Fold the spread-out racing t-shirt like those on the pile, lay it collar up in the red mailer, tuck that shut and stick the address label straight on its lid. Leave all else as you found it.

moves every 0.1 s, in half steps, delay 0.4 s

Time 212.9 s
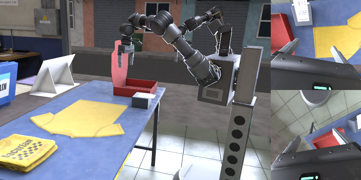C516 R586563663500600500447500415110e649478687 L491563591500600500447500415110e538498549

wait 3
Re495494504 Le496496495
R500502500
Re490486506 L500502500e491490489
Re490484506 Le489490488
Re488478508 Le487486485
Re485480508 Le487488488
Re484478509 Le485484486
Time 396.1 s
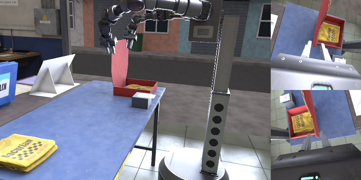C516 R487552735485582445403500526023e560477769 L462552644515582555597500474024e503468570

R497520487 L503520513
R498516489 L504516510
R499510493 L502510506
hold
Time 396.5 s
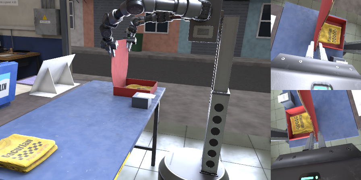C516 R486557732485582445403500526008e559481767 L464557648515582556597500474008e502472573

hold
hold
hold
R501498502502506499500 L503498500500492500500
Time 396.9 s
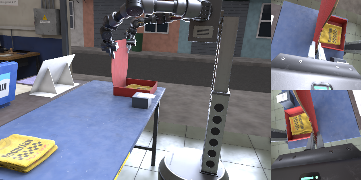C516 R486560730485582444403500526007e558483766 L464560650516582555596500473007e502474575

R503498503503514500500 L504498499501486502500
R506498500501522502500 L507498499501478502500
R509498498500526500500 L507498499500474500500
R507500496500530500500 L507498499500468500500
R507500496500534500500 L507498499500466500500
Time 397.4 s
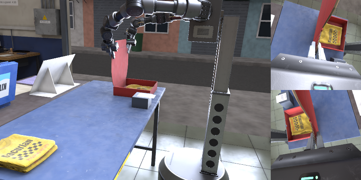C516 R486560730484582445404500529007e558483766 L464560650514582556597500476007e502474575

R507500496498534501497 L508498501500466500500
R506500495498534501500 L508498501500466500500
R505498493498534501500 L510498502500464500500
R506498492500536500508 L510500502501464502500
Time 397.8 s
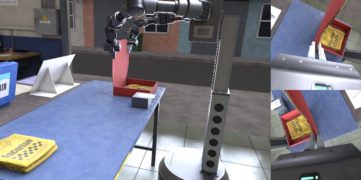C516 R487560729474583450411500546008e564486773 L466560650502582557600500496008e503475568

R505500493500536500500e512508511 L508500503501466502500e502500490
R506500492500536500500e512516508 L507500505500466500500
R505500490498534501500e511516506 L507500505500464500500
R505500490498532501500 L507500505498466501500
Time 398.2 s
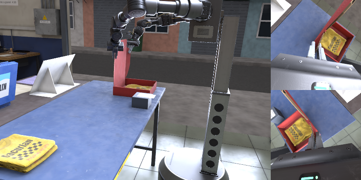C516 R488560729462582457425500566004e571489779 L467560650489582556598500520008e504476562

R502500493500522500500 L504498505500478503500
hold
L500500503500498500500
hold
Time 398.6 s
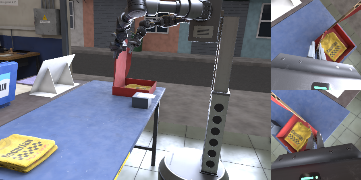C516 R490560728453582468443500582008e574492781 L469560650476582552590500543008e505476560

hold
R503502492501510504500 L505500506501488504500
R505504488501522510500 L509502508504476507500
R507502486499530508500 L511502509504470507500
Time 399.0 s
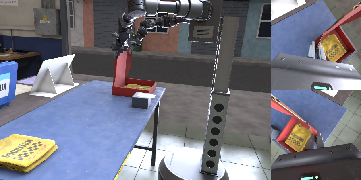C516 R490560727451582471449500586008e574492781 L469560650472582550587500548008e505476561

R505500488498532504500 L508500509503466503500
R502500487498534501500 L506500510501466502500
R499502487500536500500 L506502510501466502500
R499502487500536500500 L506500510501464502500
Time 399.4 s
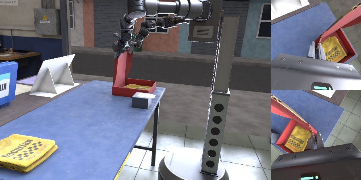C516 R490560726445580476458498591007e575494782 L470560650465580548582502557008e504477561

R499500487500534500500 L506500510502464499500
R501500489498534501500 L506500510502466499500e491490559
R501500489498534501500 L505502509502466499500e492492560
R499502490499522498500 L504502507500478500500
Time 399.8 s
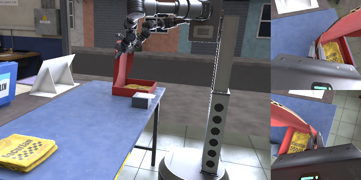C516 R491560725440580490481498598007e573496780 L471560652453579539566502575008e503478566

hold
hold
hold
R500500500500500500500 L500500500500500500500
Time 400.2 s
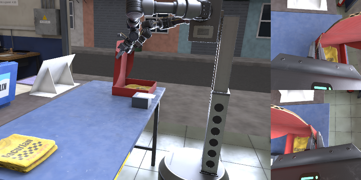C516 R491560723439579503504500600007e568497774 L472560653446579528547500588007e502477576

hold
hold
hold
hold
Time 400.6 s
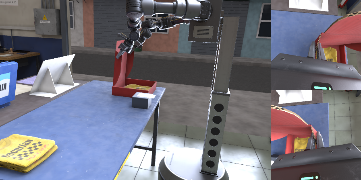C516 R491560723439579504506500600007e566496773 L472560653445579528545500589007e502477578

R502500493502508499500 L504502502499490498500
R502502490502518499500 L507502502499482498500
R501502489502524499500 L507502505500474500500
R501502489500528500500e460484455 L505502506500472500500
R501502489500530500500e456472453 L505502509500470500500
